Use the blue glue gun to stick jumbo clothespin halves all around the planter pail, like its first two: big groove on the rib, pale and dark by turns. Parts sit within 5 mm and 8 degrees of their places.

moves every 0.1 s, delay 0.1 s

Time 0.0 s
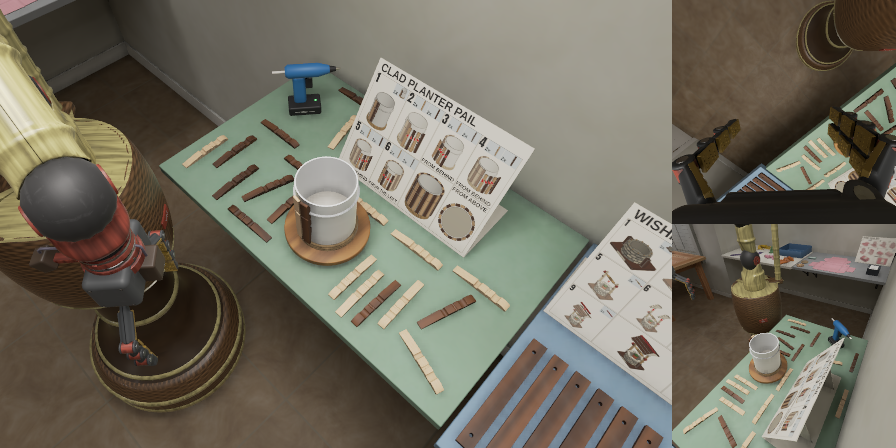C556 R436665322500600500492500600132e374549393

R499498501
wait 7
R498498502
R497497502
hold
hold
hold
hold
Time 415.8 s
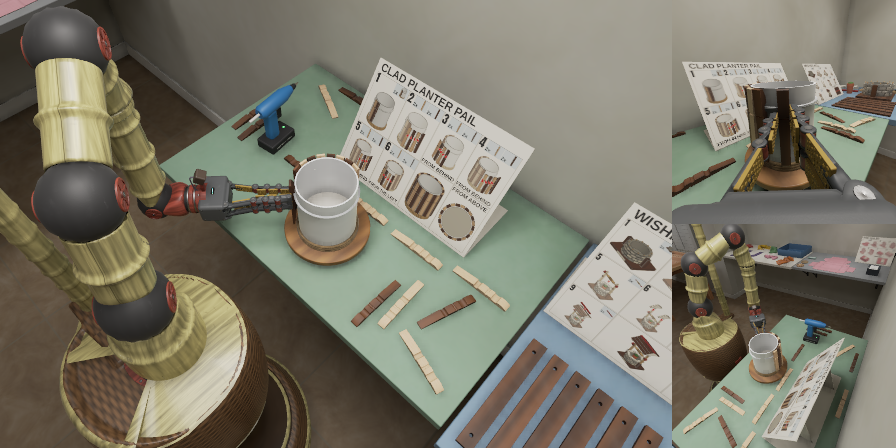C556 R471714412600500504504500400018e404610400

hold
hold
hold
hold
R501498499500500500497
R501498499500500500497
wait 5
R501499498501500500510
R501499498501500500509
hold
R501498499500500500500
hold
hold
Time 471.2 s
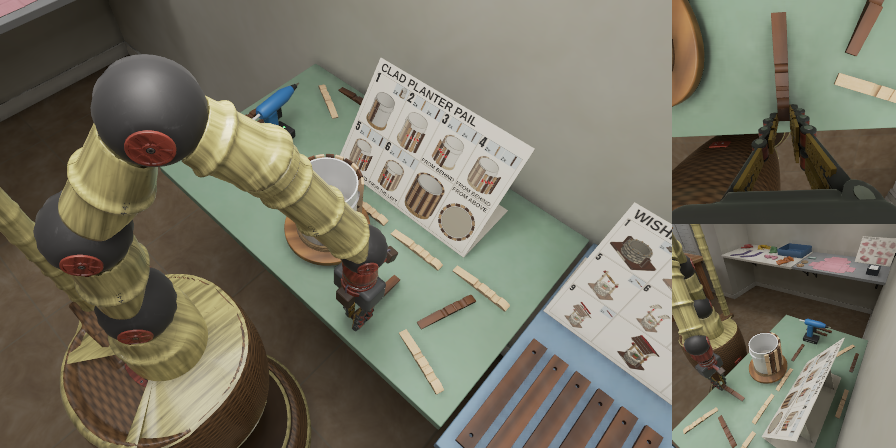C556 R512739354500600500573500431019e451585342

R503434508498470501500
R504430509498466501500
R504430509498464501500
R504430508498464502500
R504431509498463501500
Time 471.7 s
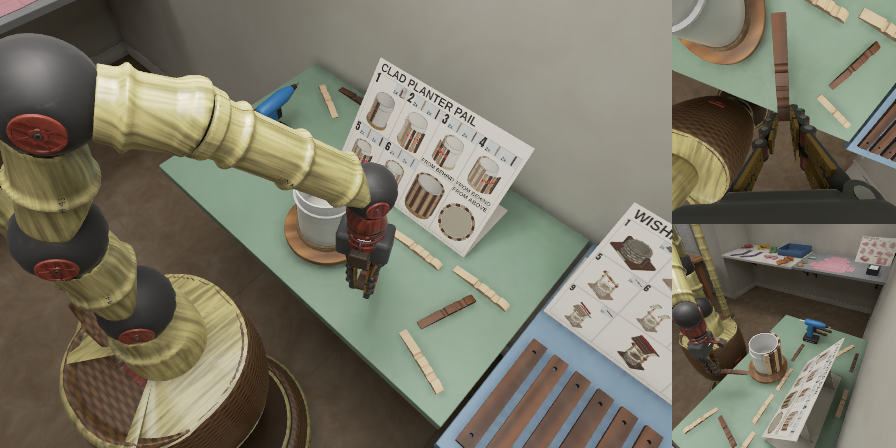C556 R513706358500600497597499477019e429578339

R500437514498461501500
R493447521497459500500
R482466534497454500500
R472482545497449499500
R465493552498446499500
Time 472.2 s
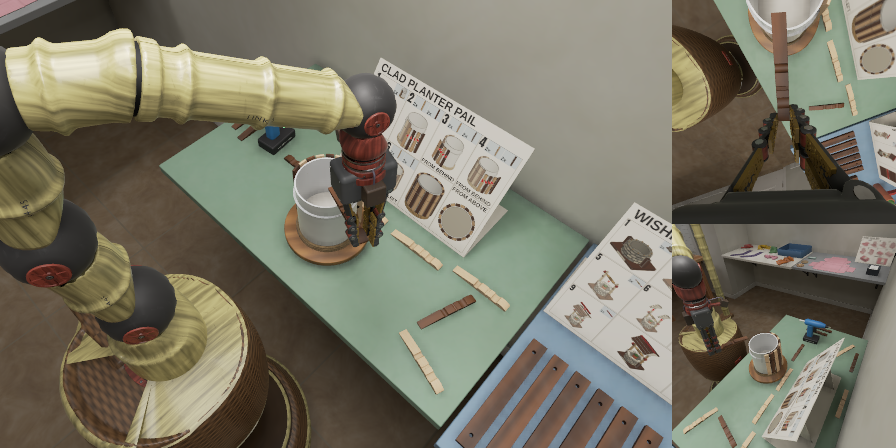C556 R511678368504600493588499547019e416576336

R462497555499445498500
R462499556499444498500
R461499556500443498500
R462499557501443499500
R462499557502444499500
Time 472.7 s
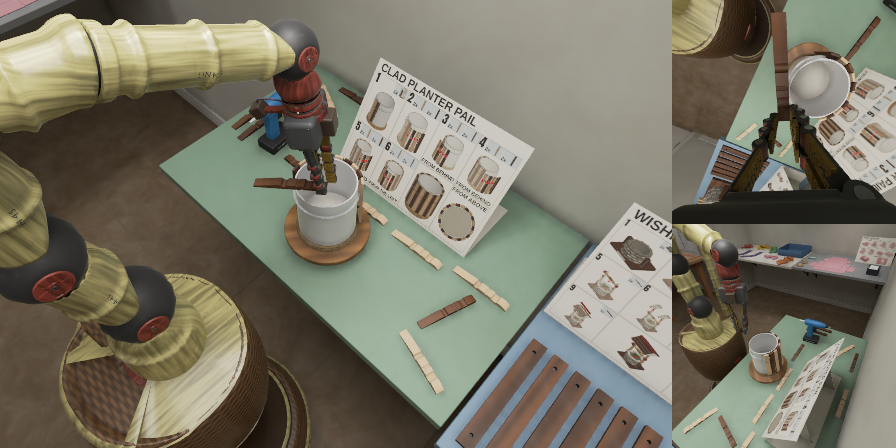C556 R492676397515599498509501600019e410576330

R461500557503445498500
R461501556504446497500
R460506554507452496500
R459511554510458495500
R458517552513464494500
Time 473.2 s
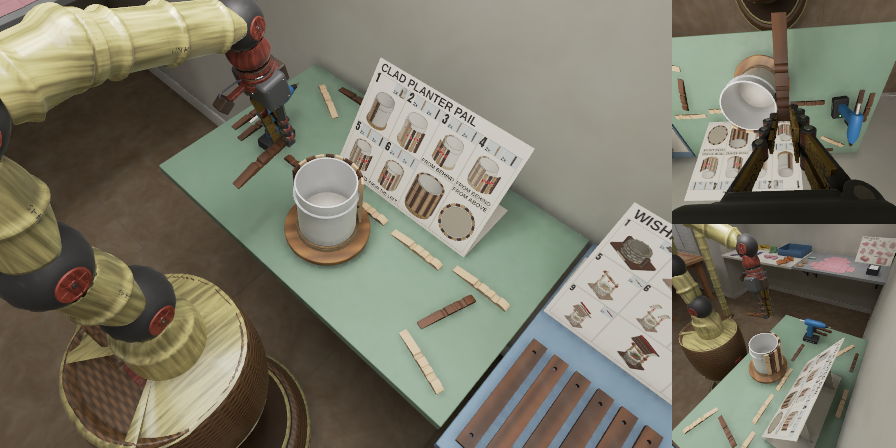C556 R474677424515598513429502570019e413576329

R457520551516468495500
R456522550518470496500
R456521549519471498500
R460519544517474500500
R466516539516478501500
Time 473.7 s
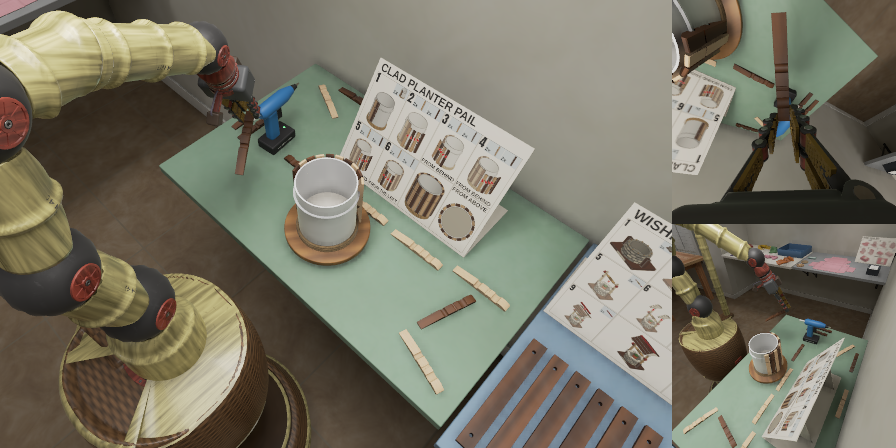C556 R452687451509590544402501518019e416577334

R469514536515479501500
R470514534514480502500
R469513534514480503500
R470515532515480505500
R474517526519483507500
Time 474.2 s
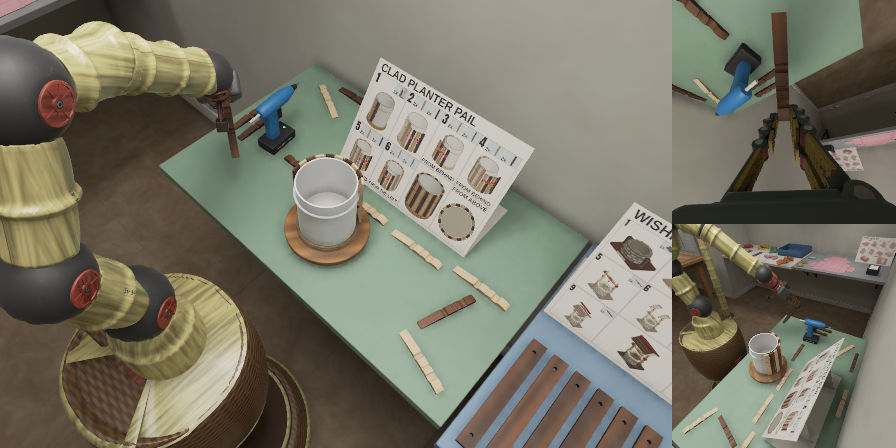C556 R433697474484575565403500476019e420585347

R479519521523486510500
R487519512527491512500
R495520504531495514500
R500519498531499515500
R503516497525501512500e517542529
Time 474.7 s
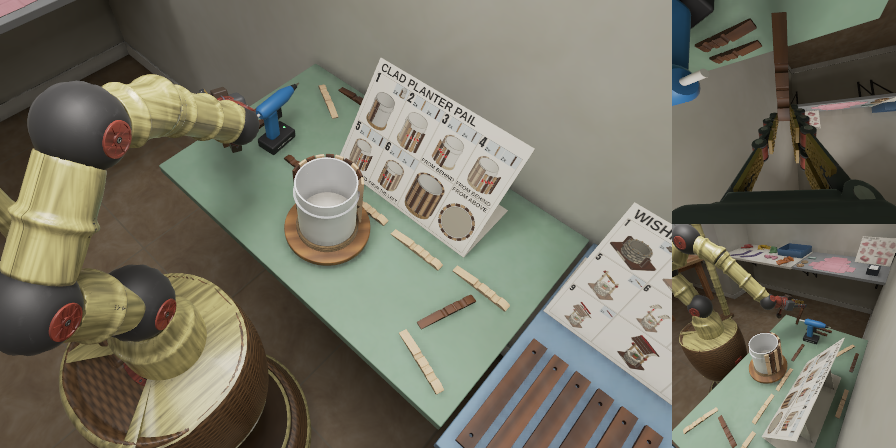C556 R423707484458539582411499454019e425609356

R503510497518501508500e515525528
R502505498509501504500e509513518
Re503505507
hold
R500498497
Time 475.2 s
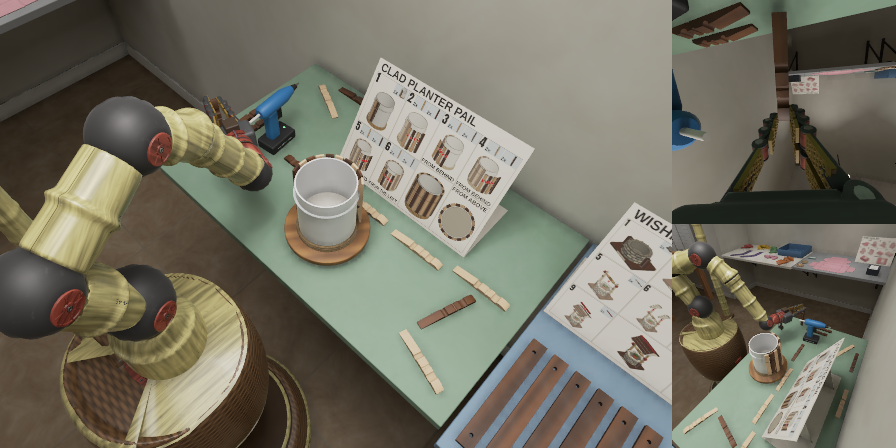C556 R424713483455511589411500455019e430620366

R501500498
R501504497
R501508494
R503509490
R506508485498500499500
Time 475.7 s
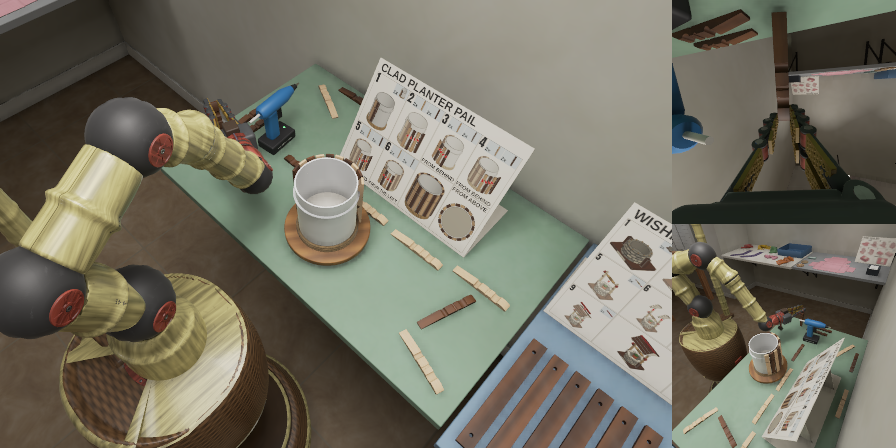C556 R425714483455511589411500455019e430621366

R510505480496500498500
R512506476493500496500
R513509473489500495500
R513513471486500493500
R513516472484500492500
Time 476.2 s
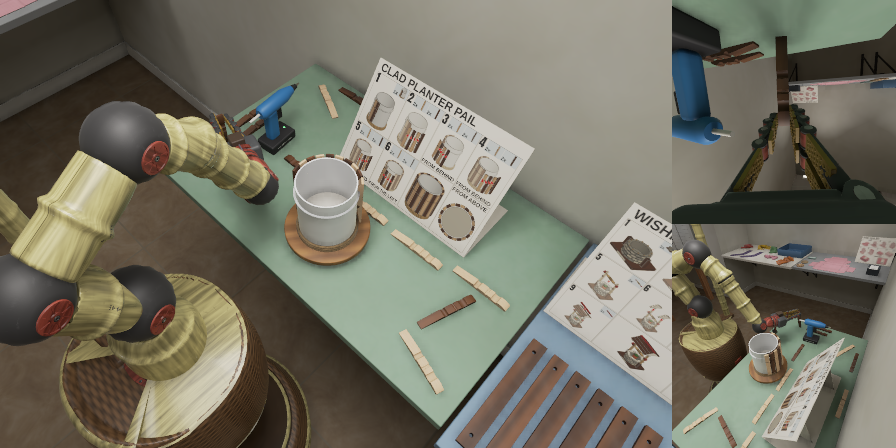C556 R429718474456518588411500455019e431618361

R512518475483500491500
R510519480483500491500
R507519485482500491500
R505517488482500491500
R505516489483500491500
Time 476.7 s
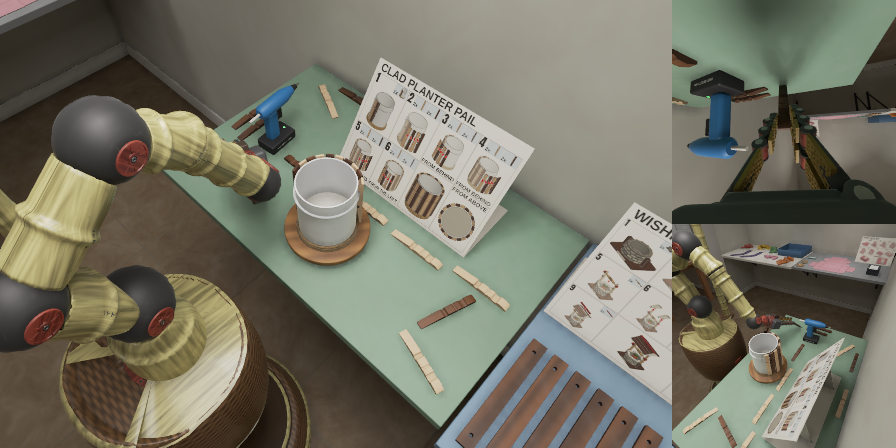C556 R435728461461550577411500455019e428609355

R504516490483500492500
R504514493483500492500
R503513495483500491500
R501512496483500491500
R500511497483500491500
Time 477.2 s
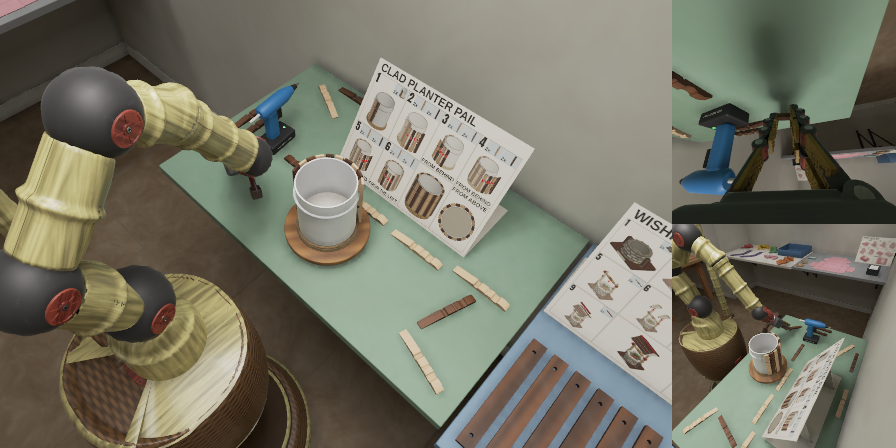C556 R437736457470574560411500455019e428602359

R500510498483500492500
R500508499484500492500
R500507500484500492500
R499506500483499492500
R499506501484499492500
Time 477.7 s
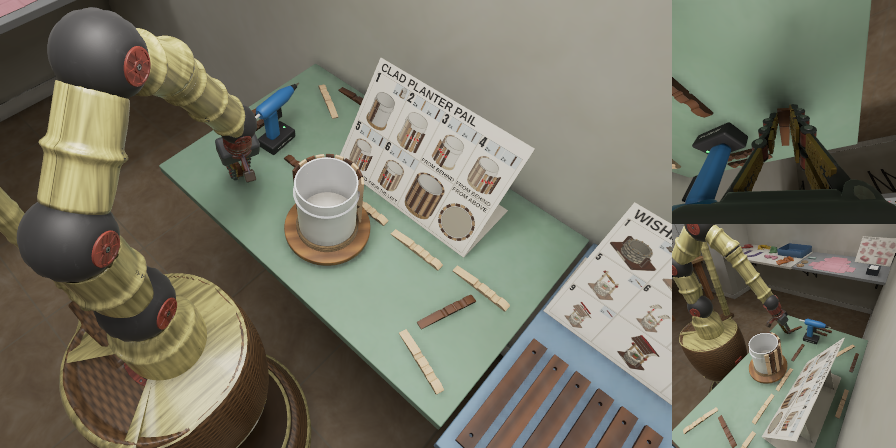C556 R437742457484593533410500455019e429593375

R500505500487500493500
R500503499490501494513
hold
R500499499
hold
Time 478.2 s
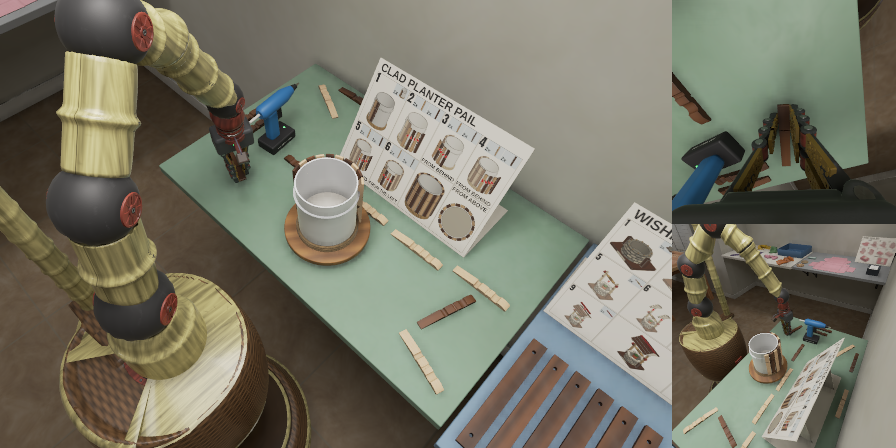C556 R437745457494599513410500455019e428592386

hold
hold
hold
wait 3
R501498498
hold
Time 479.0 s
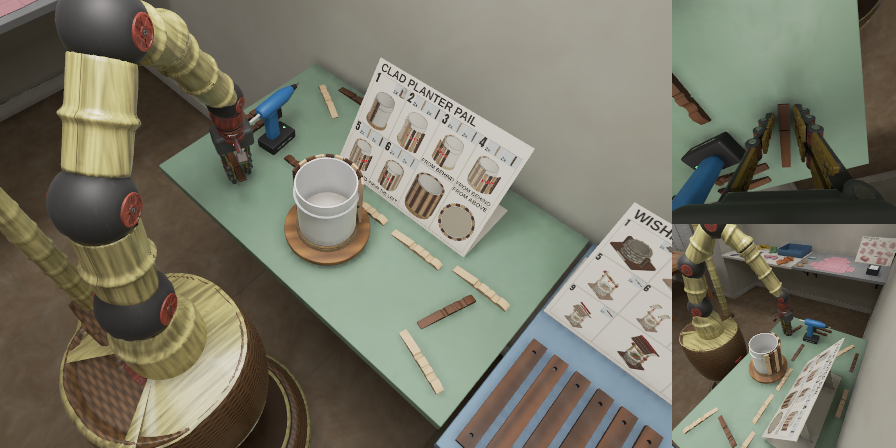C556 R437745457494599513410500455032e428593387

R500498498e501499506
hold
hold
R501492497
R499483497499499499540
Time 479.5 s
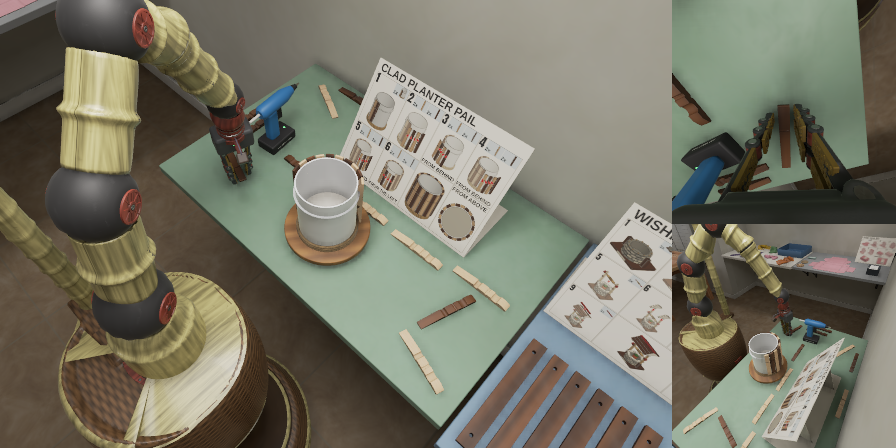C556 R437745457494599512410500455032e428592387

R492473495494497497540
R484469495486494493540
R479469506475489485540
R480473519468486479540
R490479533468487476535
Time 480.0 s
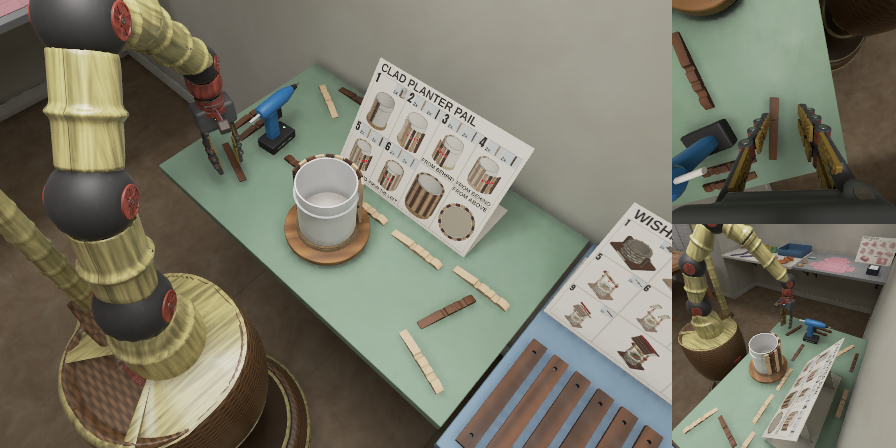C556 R431731457508599488416500445050e422590387

R500482539472488477500
R507483541475489478500
R513484544478489480500
R519486548481490480500
R524488550484491482500
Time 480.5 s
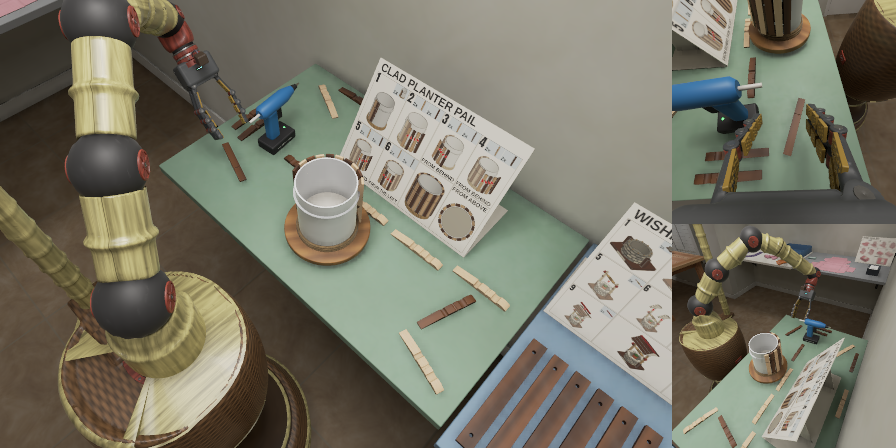C556 R433722480548573452430499429072e409614420

R527490549487492484500
R523492538490494487500
R516494524494496491500
R508496511497497495500
hold
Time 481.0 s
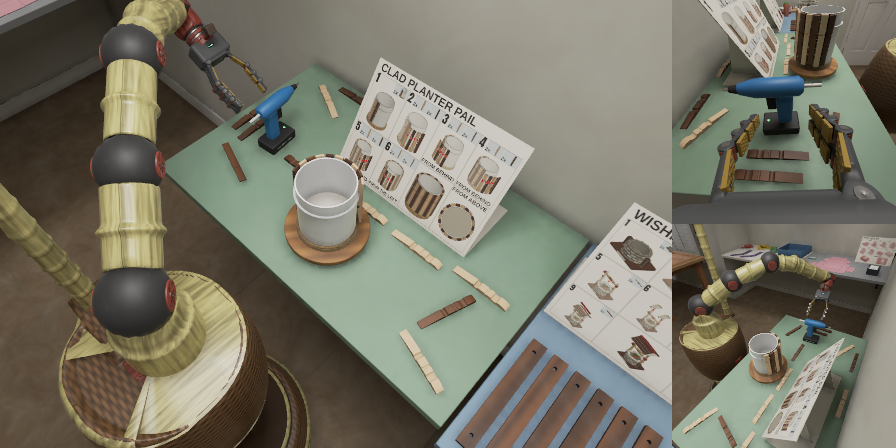C556 R443719500566551445437499422080e407643439

hold
hold
hold
hold
R501499499
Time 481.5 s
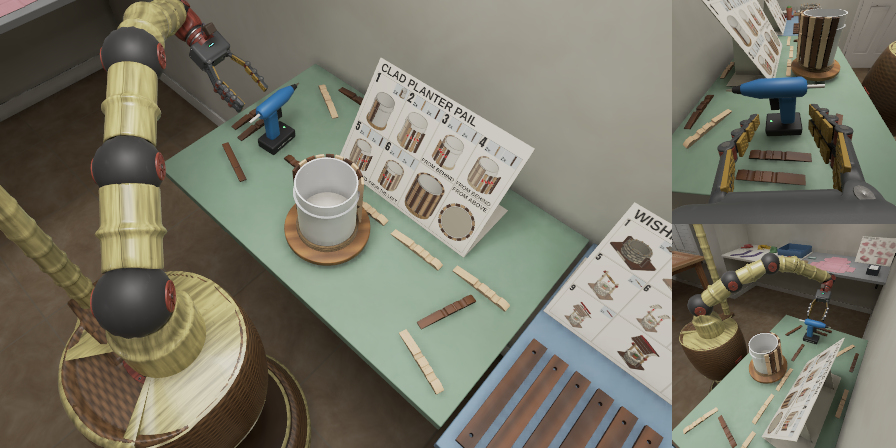C556 R443719500568550446438499422080e406645439

hold
hold
hold
R504501495
R511506490501499500500
R521513483500498500500
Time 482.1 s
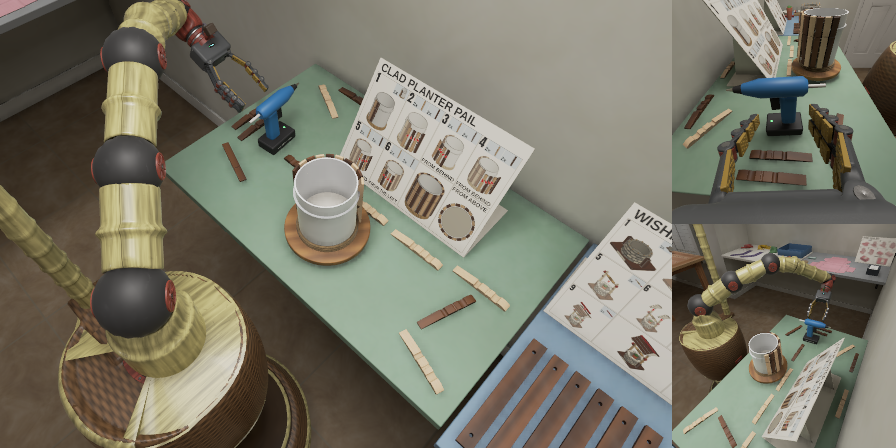C556 R444719500568550446438500422080e407645439

R527517478500498500500
R528519476
R525516479
R518511485
R510506491
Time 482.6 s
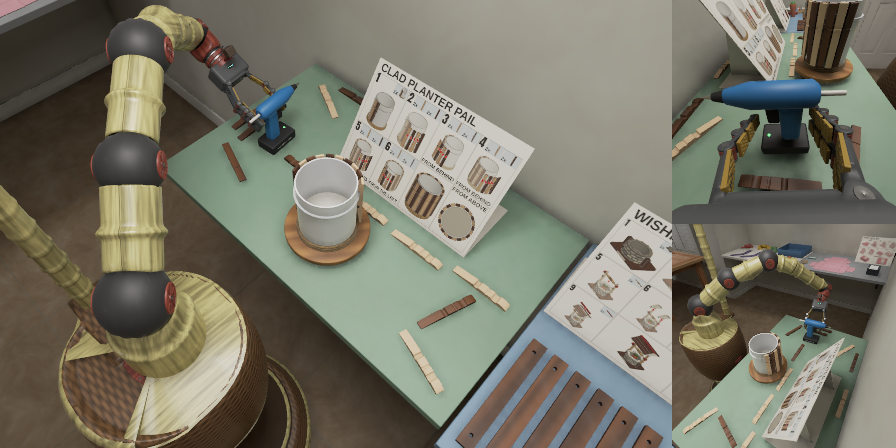C556 R457728490569550448440500420080e413638436

R504501496
hold
hold
R500498498500500500482
hold
hold
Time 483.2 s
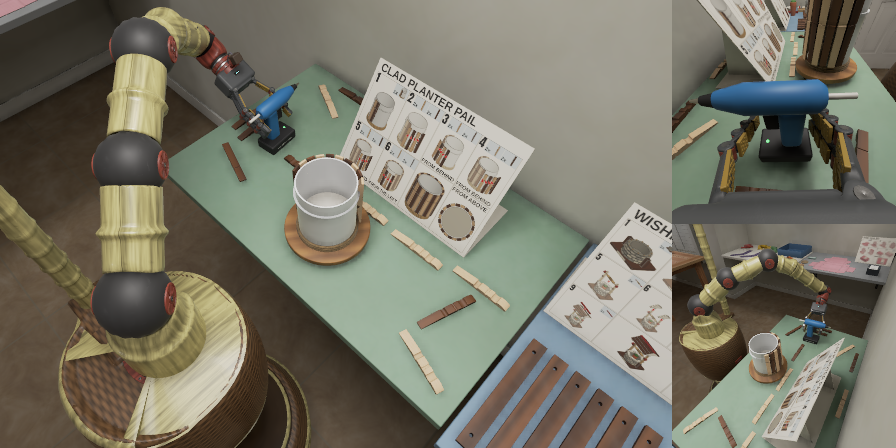C556 R460730488569550448440500420080e414638436

hold
hold
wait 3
R500498498500500500491
hold
hold
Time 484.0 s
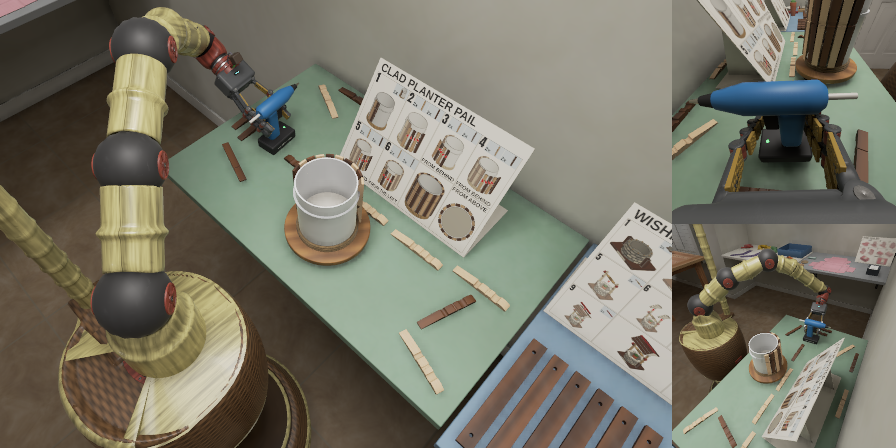C556 R460730488569550448440500420062e414638436

hold
hold
hold
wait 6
R500493498
R499489497
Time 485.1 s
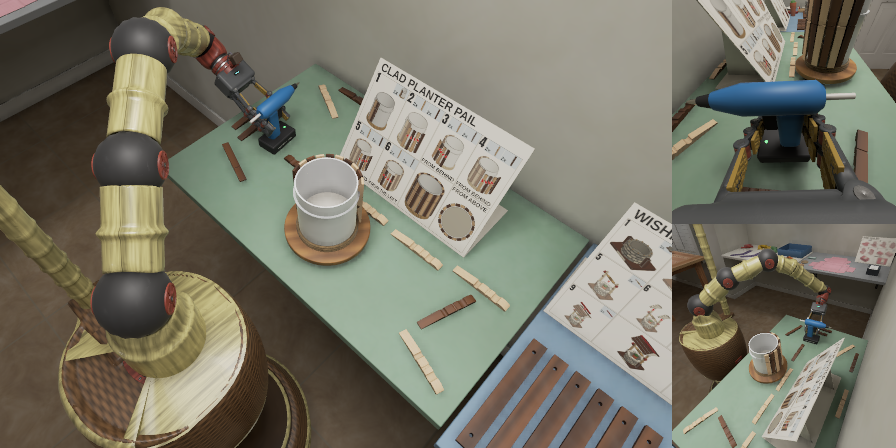C556 R460730488569550447440500420054e414638436

R498483490500502500500
R496480481500504501500
R493481468499508501500
R490485456498511501500
R488489449498513502500
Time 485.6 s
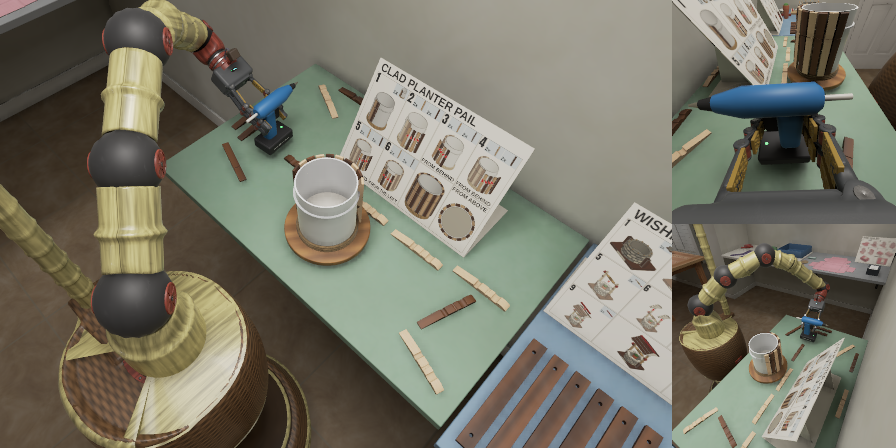C556 R458724481565550443435499424054e415630432

R488489447498514502500
R487489446498514503500
R487489447498514503500
R487489447498514503500
R488490447497514503500
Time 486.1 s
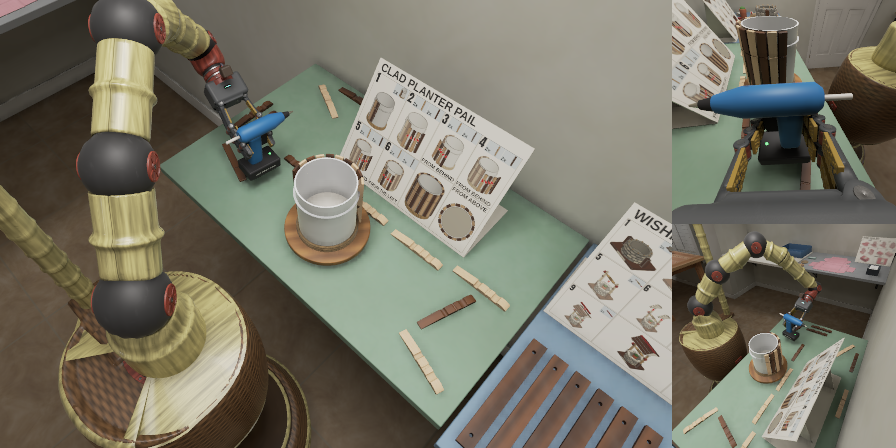C556 R451719454549551429420493441054e417617422

R487490447497514503500
R487490447498514503500e509487479
R487490446499514503500
R488490446498514503500
R488488449499514503500
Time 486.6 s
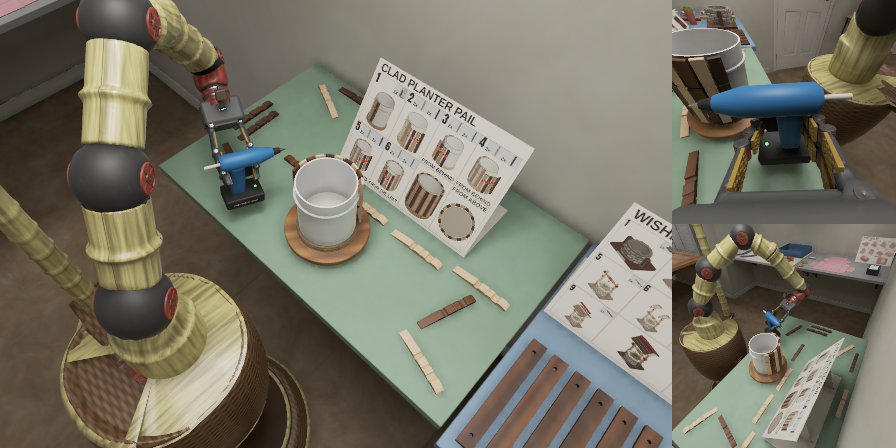C556 R445716427528550418409487461054e421606409

R488491454499513503500
R491492465499510502500
R494495476499507502500
R497497488
hold
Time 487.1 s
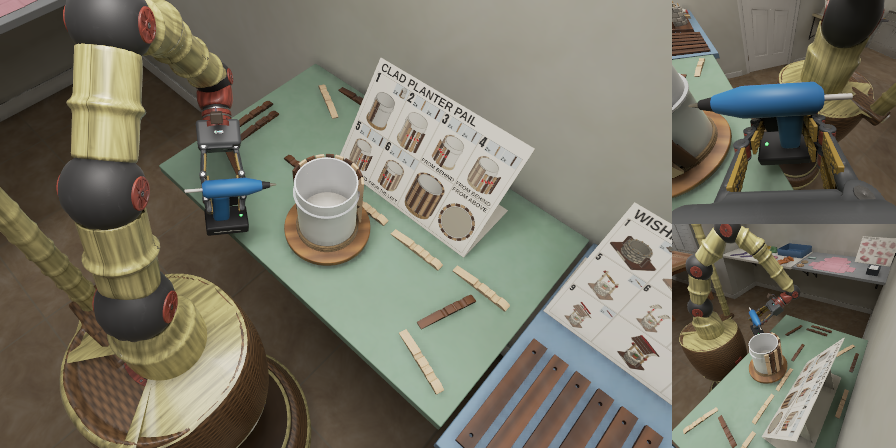C556 R440712406510550414404483479054e424598397

hold
R504498499
R508498499
R513498499
R515499499
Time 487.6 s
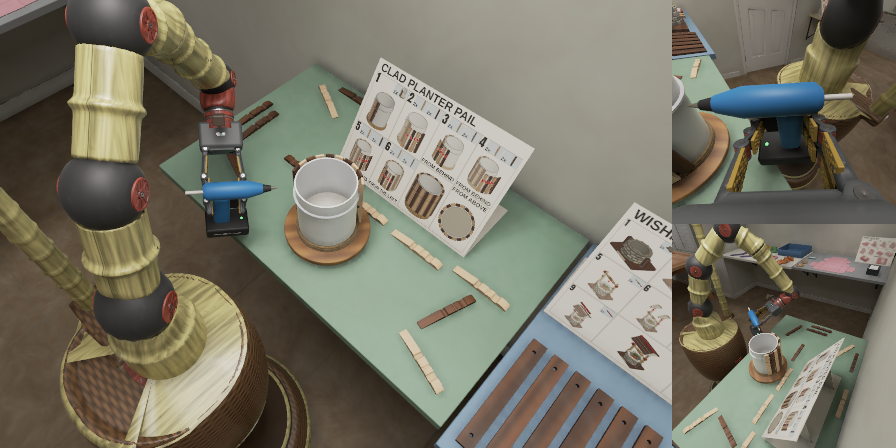C556 R441712405508550414403483481054e425598397

R514499499
R510499499
R505498499
hold
hold
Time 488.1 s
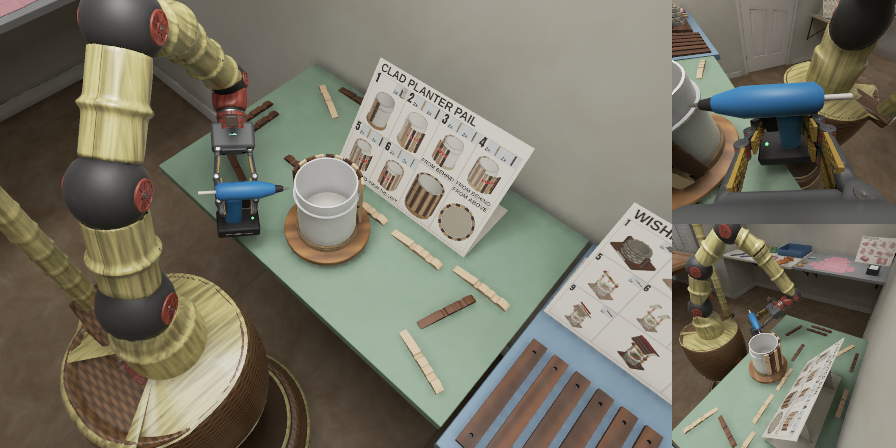C556 R447713405508550414403482481054e428599398

R500498499500500500494
hold
hold
hold
hold
hold
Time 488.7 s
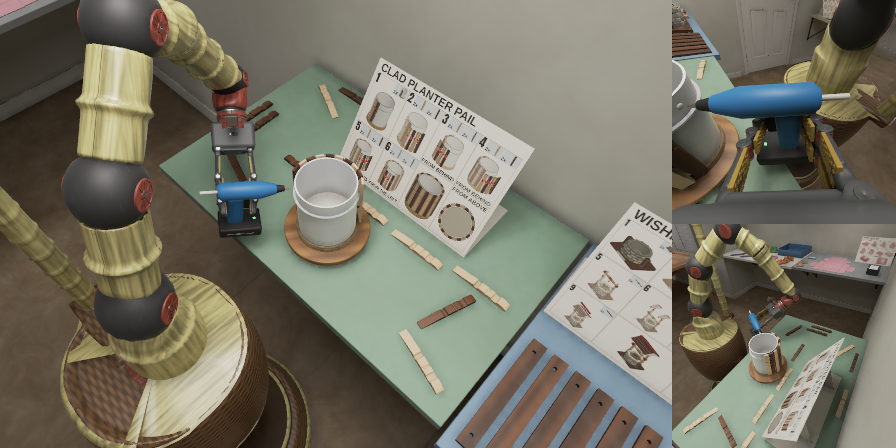C556 R447713405508549414403482481049e428599398

R499499498
R500503498
R500506499
R500508499
R500508499
R500509499
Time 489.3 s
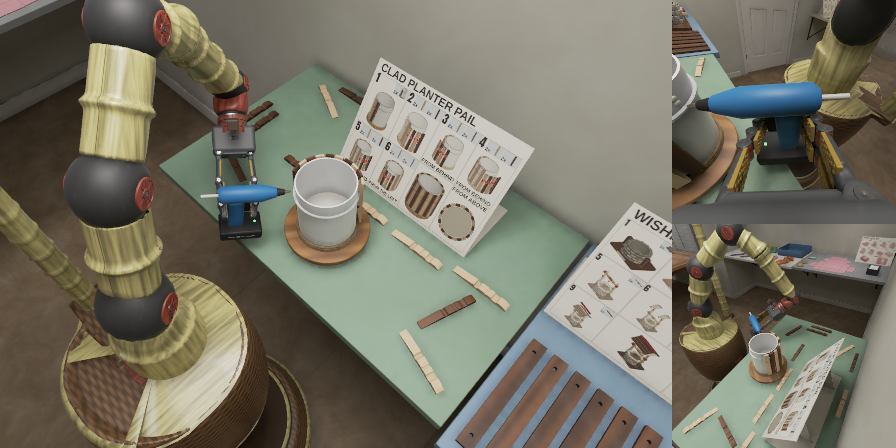C556 R447716405508549413403482481049e429600399

R500508499
R500507498
R500504498500500500505
hold
R500499499
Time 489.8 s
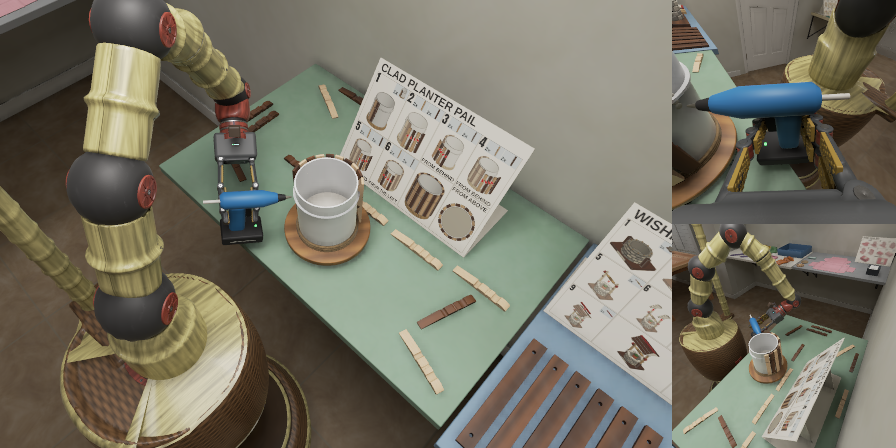C556 R447720405508549413403483481049e429603402

hold
hold
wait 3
R496495498
R492492499
R489489504500498499500
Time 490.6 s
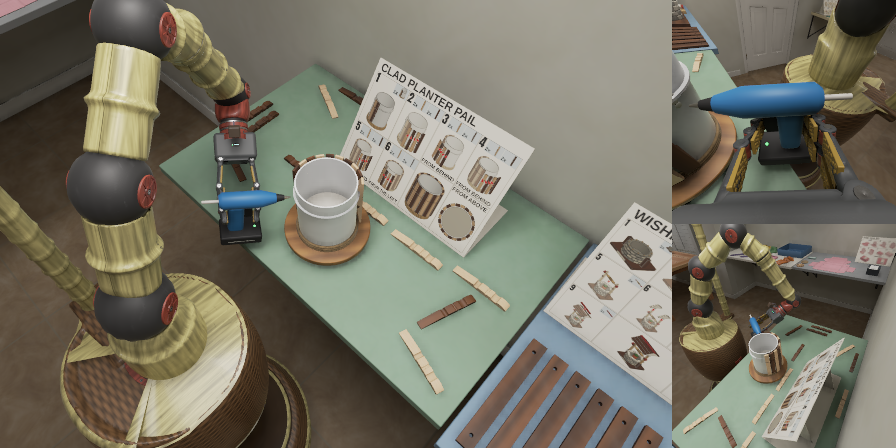C556 R447720405508549413403482481054e429603402

R490489514500495499500
R497494532501491498500
R506500548501488497500
R512503559501486497500
R514505563501485497500
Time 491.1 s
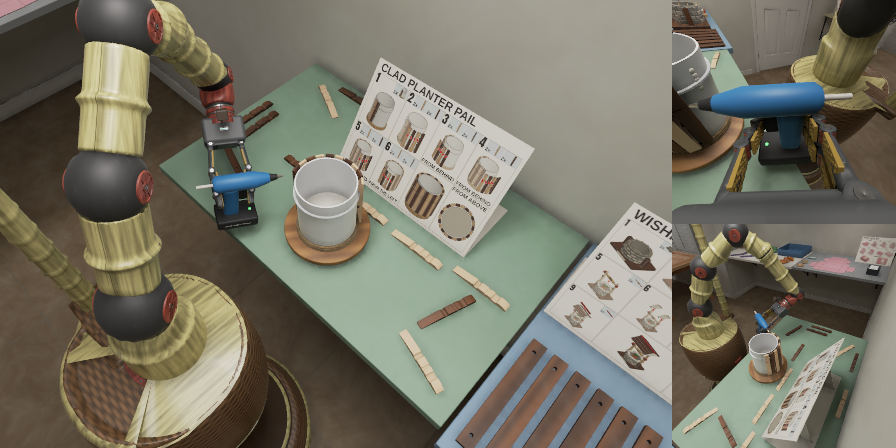C556 R444718418520550416406486469054e423605406

R514505564502484496500
R514506563503484496500
R514505563503484496500
R515505564503483497500
R515505565503483497500
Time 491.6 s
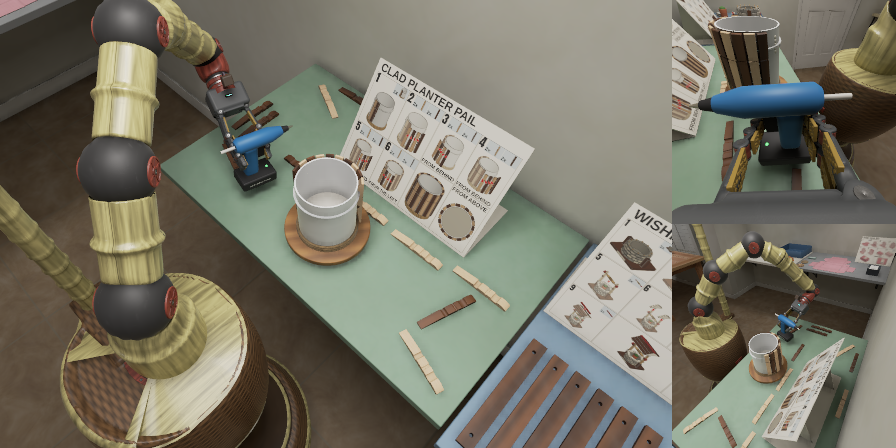C556 R450721448542550424416492447054e418619422

R515506564503483497500
R514507558503485497500
R512508549503487497500
R508510532503490498500
R504512516502494499500
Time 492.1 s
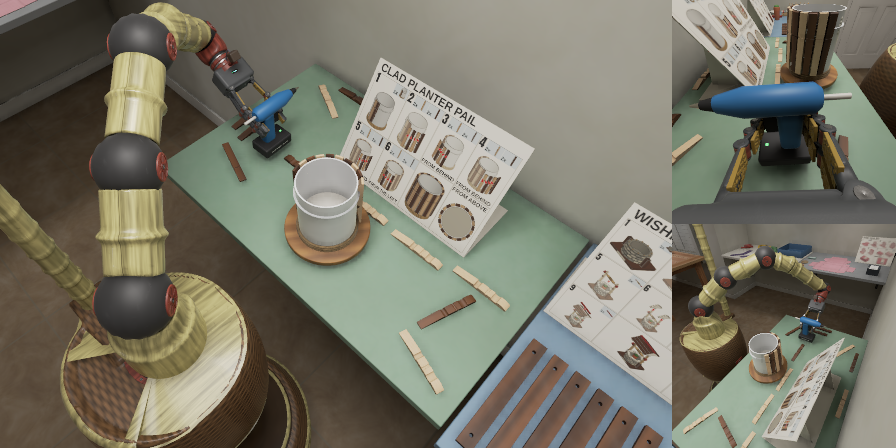C556 R458726484564550442434498425054e415635434

R502510504
R501507500501498500526
R501504499
hold
R501500499500500500500
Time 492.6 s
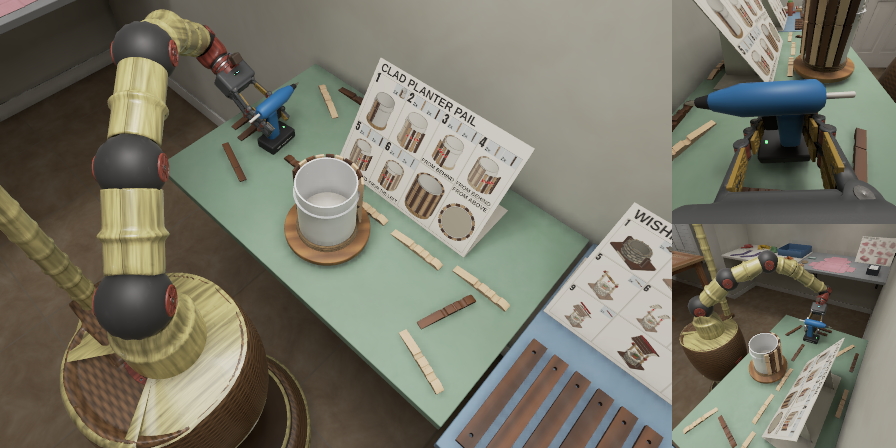C556 R459731488568550447438500421054e414639436

hold
hold
hold
hold
R500498498
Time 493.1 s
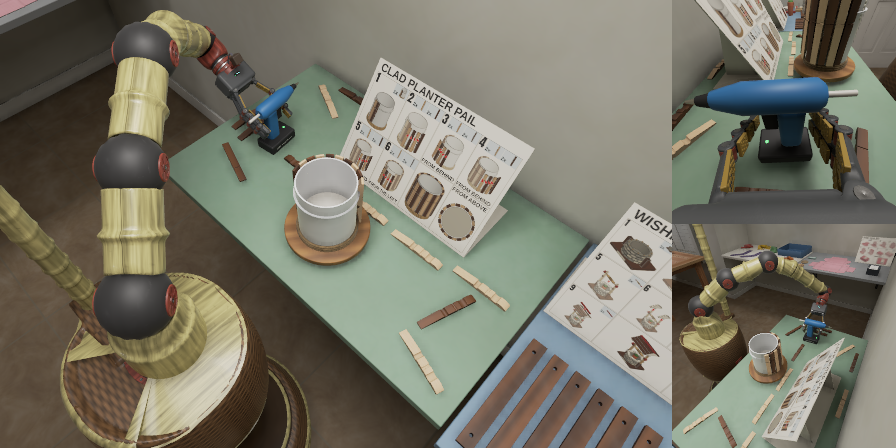C556 R459731488568550446438500421080e414640436

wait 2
R496496501
R492493505
R484488511
R478484515
R472480519
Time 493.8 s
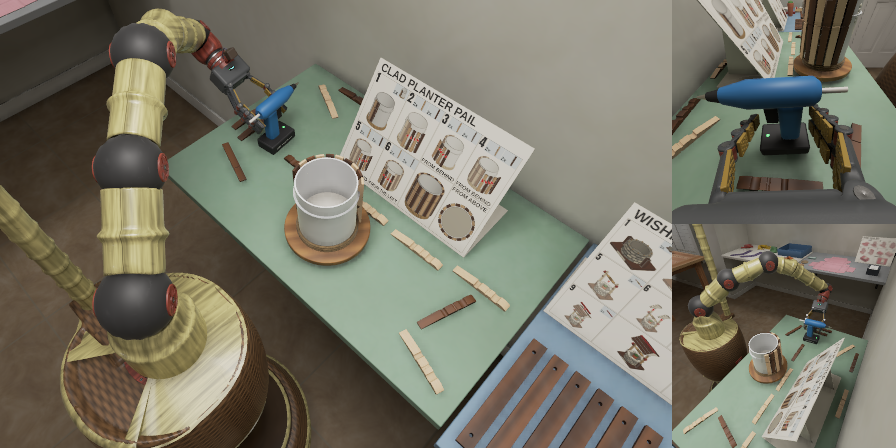C556 R455728492568550446438500421080e412641436

R469479517500500500460
R467483502500500500460
R467488484500500500460
R468495464501501500500
R470501451502502502462
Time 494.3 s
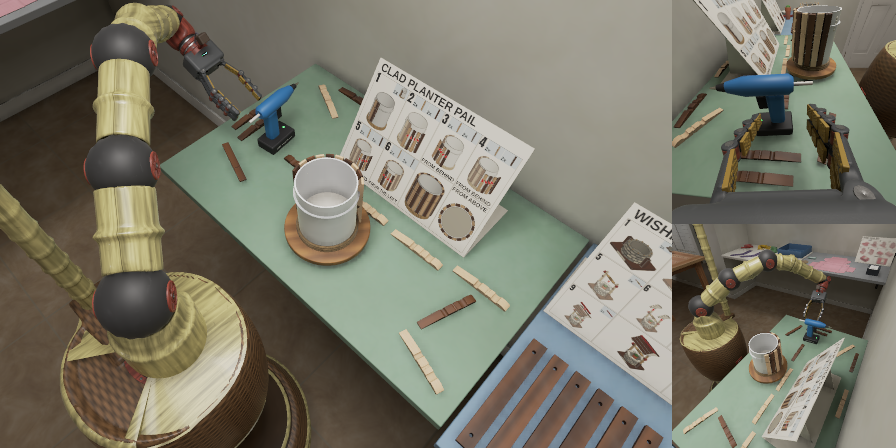C556 R440721495568550447439500421074e404641436

R474506447507505509500
R479508449513509516500
R486509455520513522500
R490510460525516526500
R497510469530517528500
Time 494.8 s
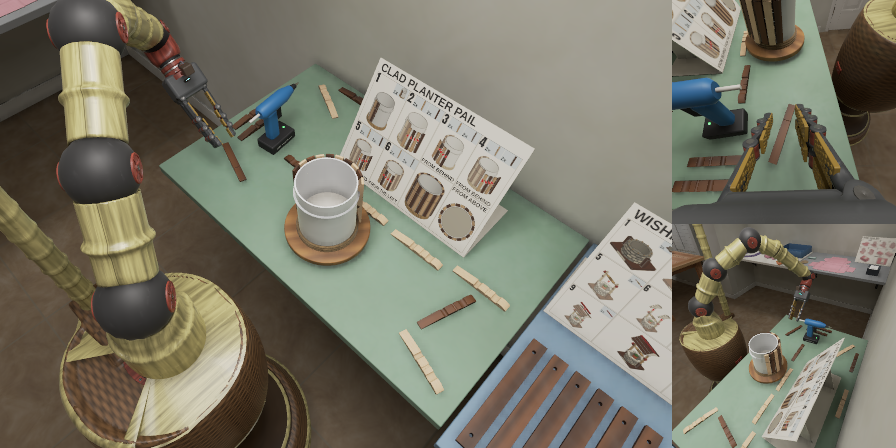C556 R427726468548574453429502430036e404616418

R507510478535519529500
R516513490534518526500
R522517502528514519500
R519519508518509511500
R510517506509505505500
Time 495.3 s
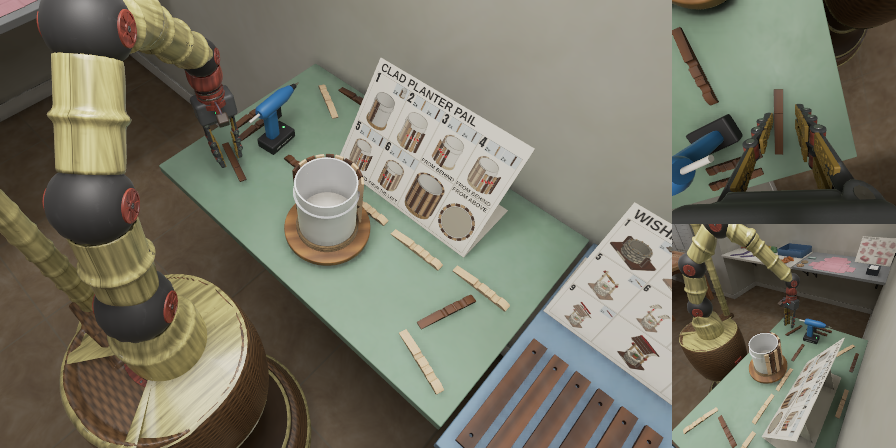C556 R433734462503600495412500453036e421594389

R503510501
R501503498
hold
hold
hold
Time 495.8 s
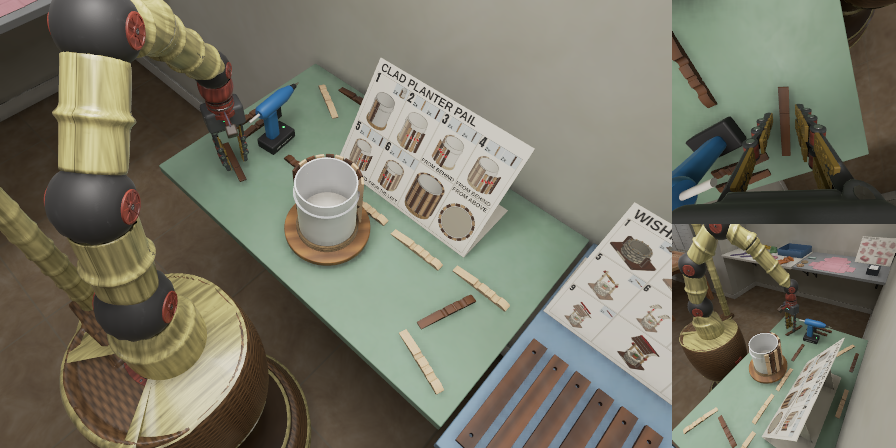C556 R434738463500600500410500456037e424595389

R500503499500500500495
R500508499
R501511498
R501512499
R501510498
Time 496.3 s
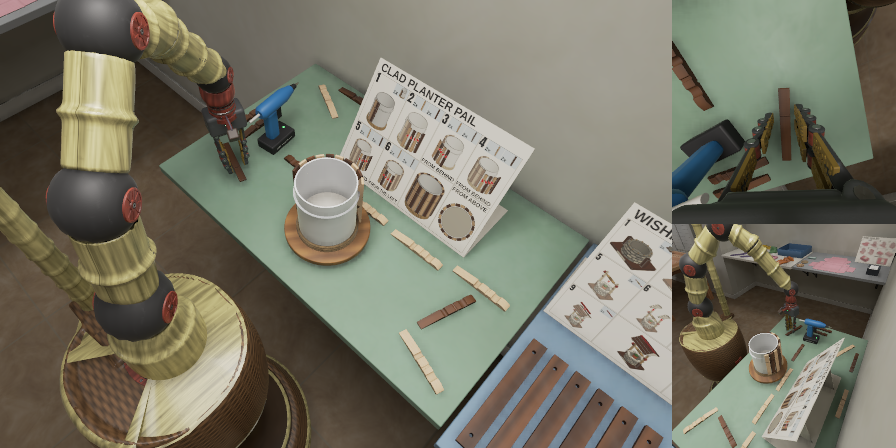C556 R435742463500600499410500456031e424596391

R500506498
R500502499
hold
hold
R500498498501500500484
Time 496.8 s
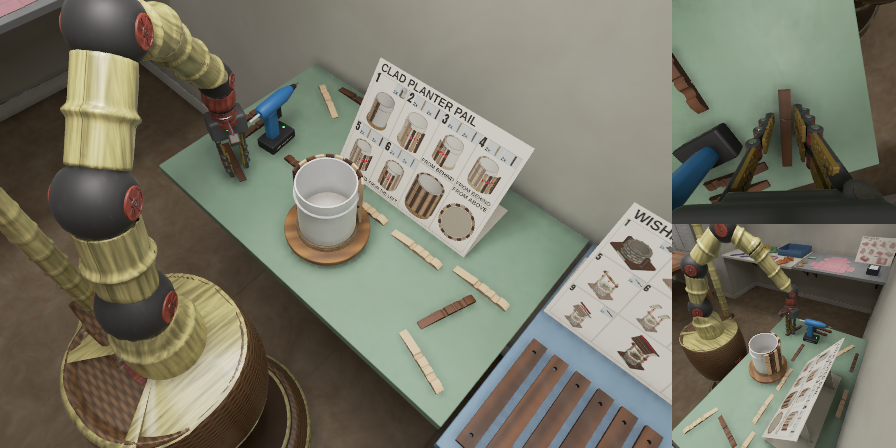C556 R435745463500600500410500456031e425598393

hold
hold
hold
hold
R500498499
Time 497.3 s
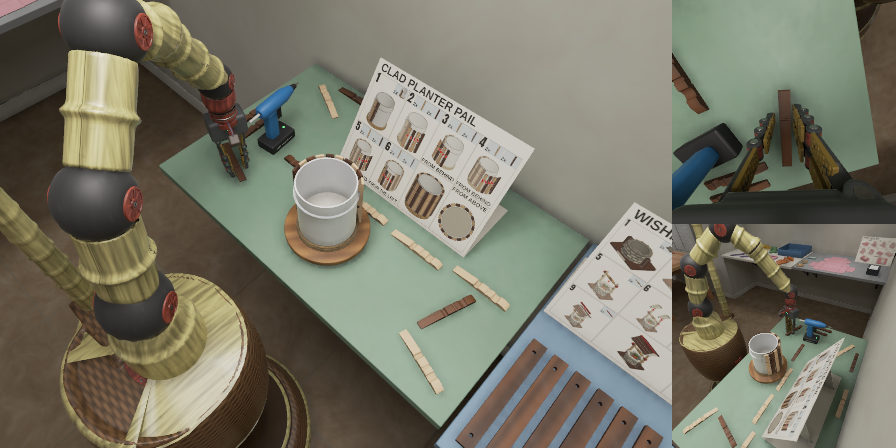C556 R435745463500600500410500456029e425598393

hold
hold
R500498499
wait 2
R500492498500499500500
R501486497499499500500
R504478492495496497500
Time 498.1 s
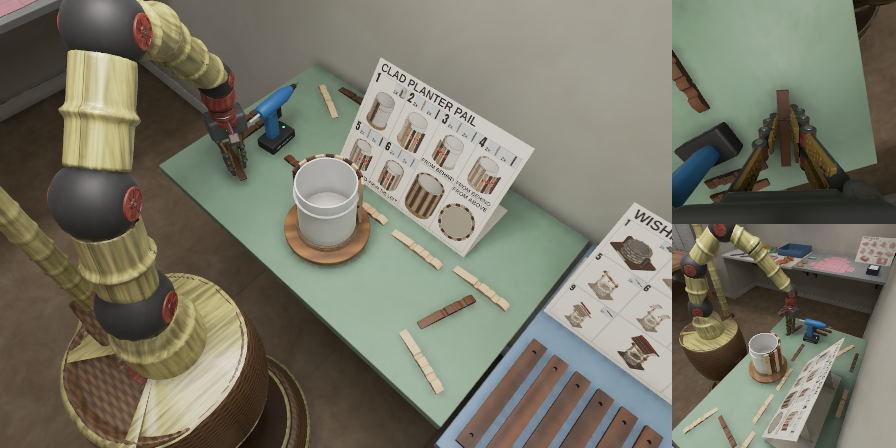C556 R435743463500600500411500455018e424597392

R507476484489491494500
R512477476483485489500
R516480468478481485500
R519482464477479481500
R520482464477479478500
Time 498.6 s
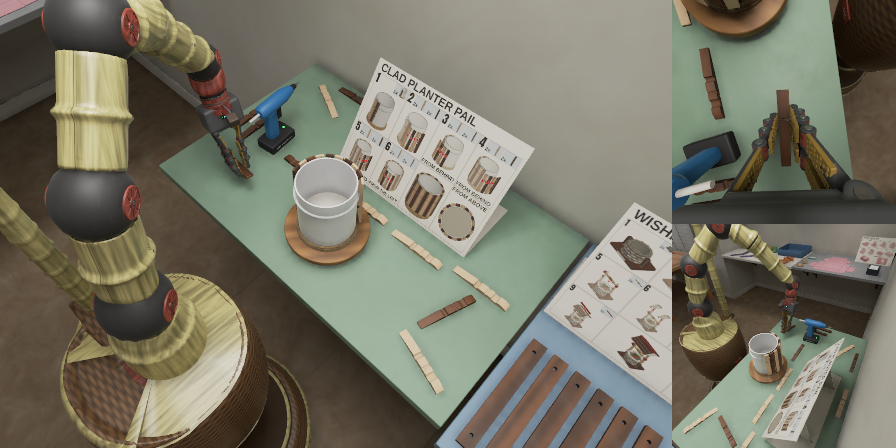C556 R440733452520595477424500435018e421595391

R520482464479478476500
R520482465481478474500
R520481465483478473500
R520481465485478472500
R520481466487478471500
